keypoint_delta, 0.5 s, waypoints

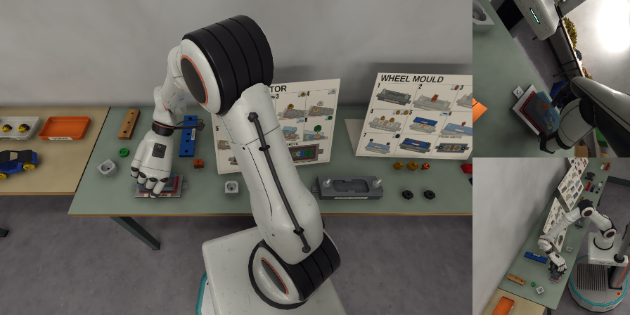R -279 705 365, -45 89 -5, 4 -3 -100, 44, tips 21 20 175, 22 109 175, 9 63 97, -14 58 86, -31 57 78. Camera 1523, 0 83 55, 100 0 0

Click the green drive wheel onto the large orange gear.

R501457500499500505500499496t501500500i500502501m500499508r500499507l501500506
